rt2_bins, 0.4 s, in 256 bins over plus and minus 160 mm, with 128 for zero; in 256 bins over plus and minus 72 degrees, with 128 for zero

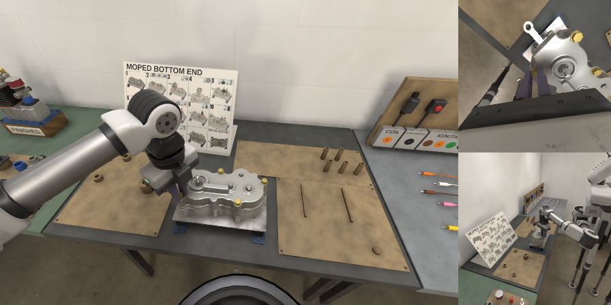R 514 159 969, -1 -1 -100, 85 -53 0, 12. Base. Camera 251 10 1388, 70 8 -71, 12 -99 0

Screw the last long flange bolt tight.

0 128 128 128 128 127 50 255 128 128 128
